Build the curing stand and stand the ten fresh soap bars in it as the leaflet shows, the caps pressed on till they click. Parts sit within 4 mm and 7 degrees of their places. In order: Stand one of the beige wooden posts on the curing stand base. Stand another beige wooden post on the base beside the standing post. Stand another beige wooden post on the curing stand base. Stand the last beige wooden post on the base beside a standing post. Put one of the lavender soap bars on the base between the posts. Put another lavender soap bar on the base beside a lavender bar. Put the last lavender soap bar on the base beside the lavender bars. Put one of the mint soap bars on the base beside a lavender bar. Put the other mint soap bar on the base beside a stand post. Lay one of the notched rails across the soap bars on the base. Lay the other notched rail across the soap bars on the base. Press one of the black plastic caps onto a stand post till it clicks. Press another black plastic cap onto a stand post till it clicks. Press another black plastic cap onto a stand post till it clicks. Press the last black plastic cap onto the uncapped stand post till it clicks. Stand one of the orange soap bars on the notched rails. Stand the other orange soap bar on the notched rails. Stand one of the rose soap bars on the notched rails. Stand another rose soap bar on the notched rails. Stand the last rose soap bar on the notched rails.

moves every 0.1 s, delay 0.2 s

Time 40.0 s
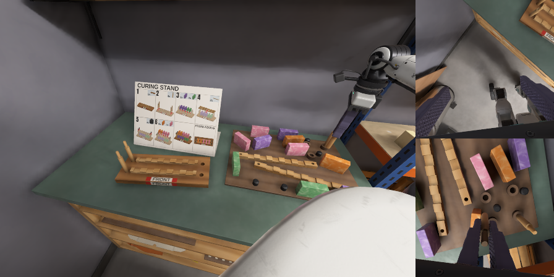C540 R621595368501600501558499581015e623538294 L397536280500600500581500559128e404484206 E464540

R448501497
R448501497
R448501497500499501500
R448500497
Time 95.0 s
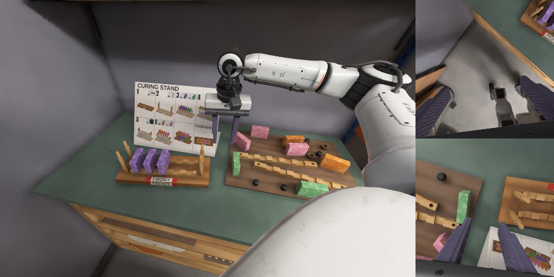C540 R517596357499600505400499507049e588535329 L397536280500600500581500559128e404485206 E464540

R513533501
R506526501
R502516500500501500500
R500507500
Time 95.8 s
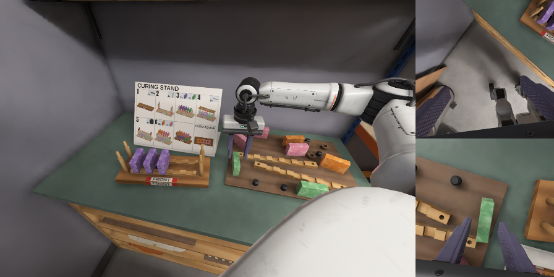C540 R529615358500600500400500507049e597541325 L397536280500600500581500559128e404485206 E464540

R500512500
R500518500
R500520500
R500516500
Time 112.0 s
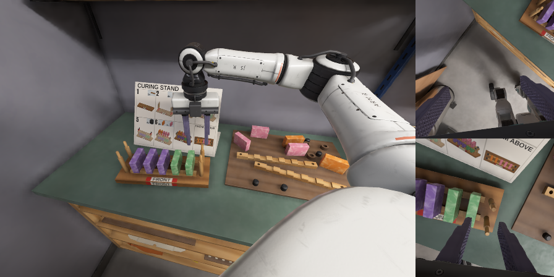C540 R494592353500600500600500507048e568531336 L397536280500600500581500559128e404485206 E464540

R550510497499483499500
R549514496500483500500
R548515496500484500500
R548515496499484499500
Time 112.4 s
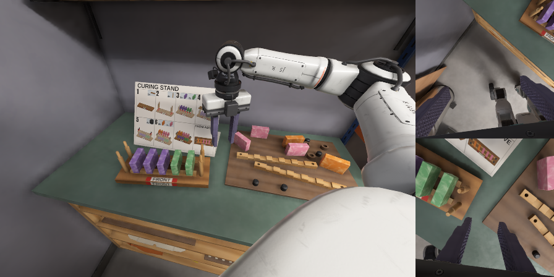C540 R516592351500600500594500533048e588534330 L397536280500600500581500559128e404485206 E464540

R548515497499483499500
R548515496500483499500
R549514496500484499500
R549515496500484500500
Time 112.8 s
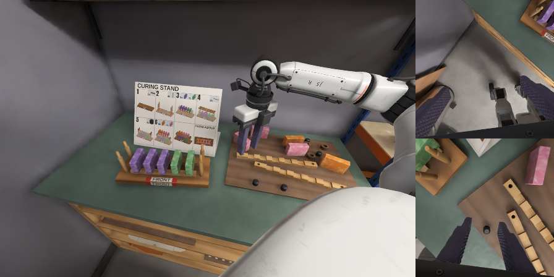C540 R538599350500600500583500556048e605538317 L397536280500600500581500559128e404485206 E464540

R548515496500483500500
R548515496500483499500e521507465 Le500500499
R548514497500483499500
R547514497500484500500
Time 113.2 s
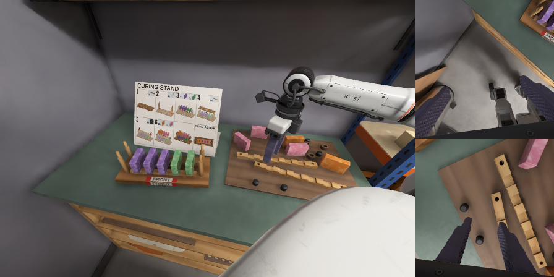C540 R559606348500600500566500575048e619540301 L397536280500600500581500559128e404485206 E464540

R543513497500486500500
R536511497500487499500
R527508498500490499500
R519506499500494499500e503502490
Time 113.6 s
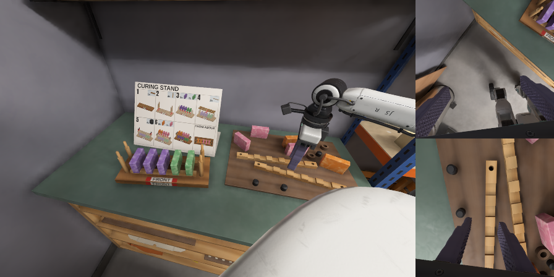C540 R580612347499600500546500589048e626542287 L397536280500600500581500559128e404485206 E464540

R510503499500497500500e501503495
R503501500500499500500e500502499
hold
hold
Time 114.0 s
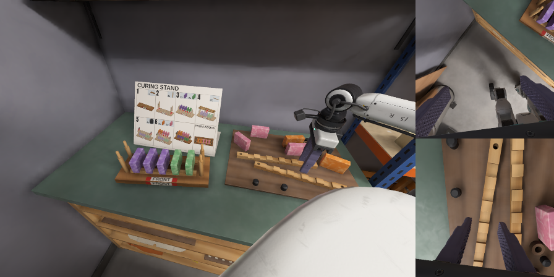C540 R589614346500600500536500593048e628543282 L397536280500600500581500559128e404485206 E464540

R499505500
R499512500
R500520500
R500525501
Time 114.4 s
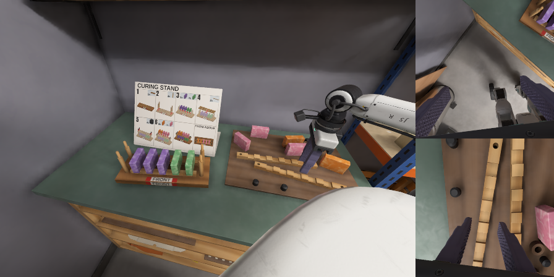C540 R589615346500600500536500593048e627543282 L397536280500600500581500559128e404485206 E464540

R500526501
R500525500
R500519499e499503502
R500511500
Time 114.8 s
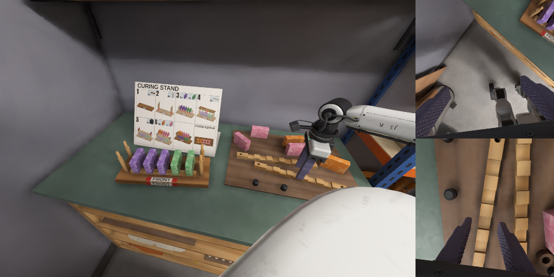C540 R589626346500600500536500593048e627542284 L397536280500600500581500559128e404485206 E464540

R500505501
hold
hold
hold
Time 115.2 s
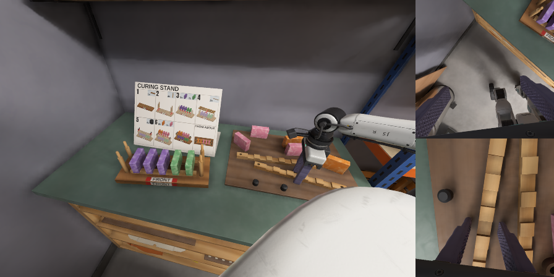C540 R589632346500600500536500593048e626543285 L397536280500600500581500559128e404485206 E464540

R500500499500500500460
R500500499500500500460
R500500500500500500460
hold
R500500500500500500471
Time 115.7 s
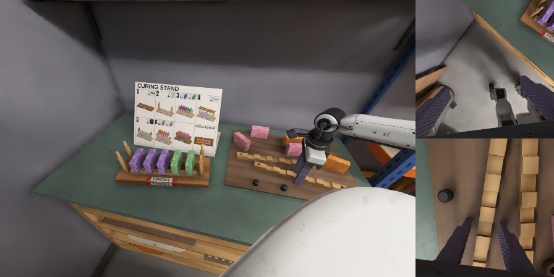C540 R589632346500600500536500593040e627543285 L397536280500600500581500559128e404485206 E464540

hold
R499494500
R497483501
R488476505500499500500
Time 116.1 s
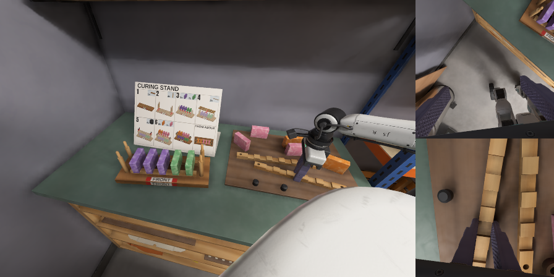C540 R589631346500600500536500593023e627543285 L397536280500600500581500559128e404485206 E464540

R474475511500498500500
R462478516500497500500
R455483518500497500500
R453485517500497500500
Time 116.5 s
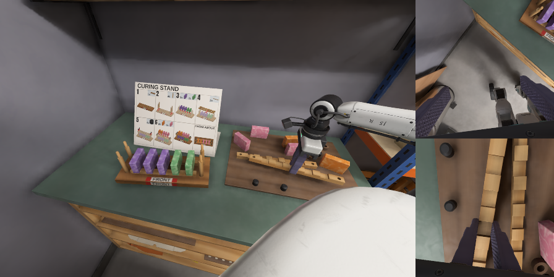C540 R580621350500600501534500594023e625542288 L397536280500600500581500559128e404485206 E464540

R453485515500496500500
R453485515500496500500
R453486514500497500500
R452485512500497501500
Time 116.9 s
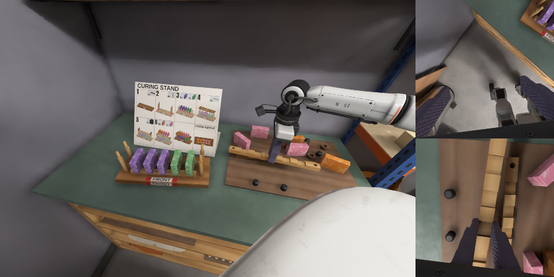C540 R560614357501600500529500596023e617541305 L397536280500600500581500559128e404485206 E464540

R452485511500497501500e468492529
R452485510501497500500e466490528
R451485509501496500500e463491527
R451485507500496501500e464493523
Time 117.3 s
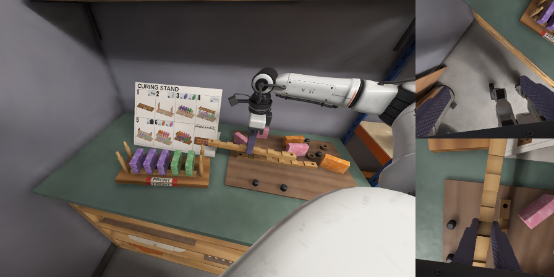C540 R538608362500600500525500597023e603539320 L397537280500600500581500559128e404485206 E464540

R451485506500497501500e461492521
R452485505501497500500e460490518
R451485503501496500500
R450485502500496501500
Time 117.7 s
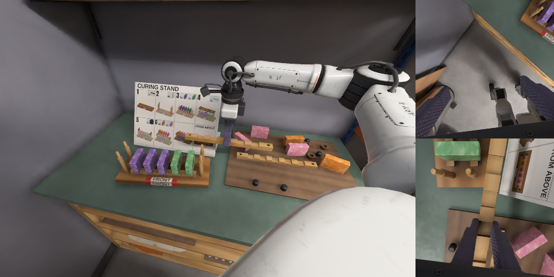C540 R516601365500600500520500598023e586535330 L397536280500600500581500559128e404484206 E464540

R451485501500497501500
R451486500501497500500
R451485499501496500500
R450485498500496501500
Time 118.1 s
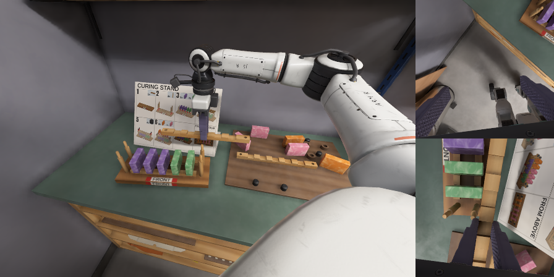C540 R495595365501600500514500599023e566531336 L397536280500600500581500559128e404484206 E464540

R451486496500497501500
R451491495501497501500
R452496495501497501500
R461506495501497500500
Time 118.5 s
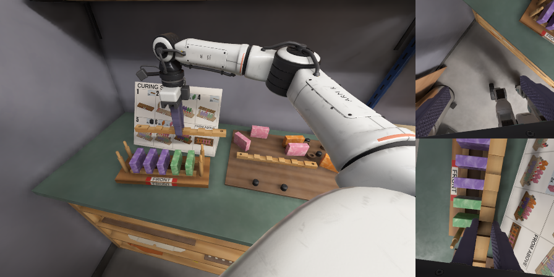C540 R473589364500600499509501600023e544528337 L397536280500600500581500559128e404484206 E464540

R475516497
R489520499
R497518500
R499512500
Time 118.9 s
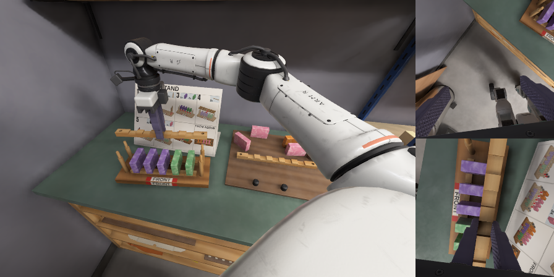C540 R458593362501600500506500600023e527529333 L397536280500600500581500559128e404484206 E464540

R500505500
hold
hold
hold
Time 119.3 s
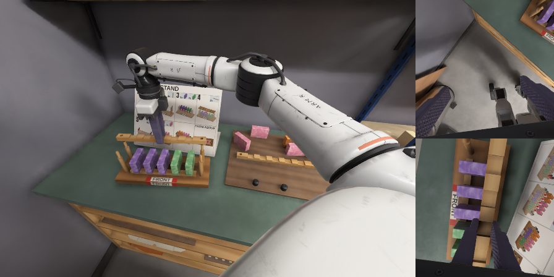C540 R458597362500600500506500600023e527532333 L397536280500600500581500559128e404485206 E464540

hold
R501503499500500501500
R501507499
R501507500499500501500
R500506500
R500506500
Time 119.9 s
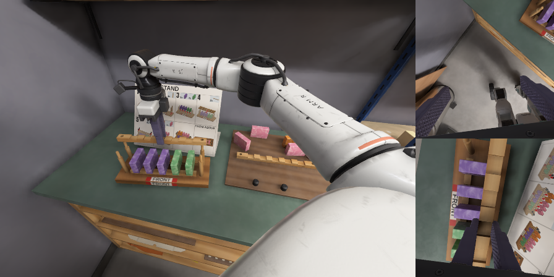C540 R458598362499600500506500600023e528532334 L397536280500600500581500559128e404485206 E464540

R500505500
R500503500
hold
hold
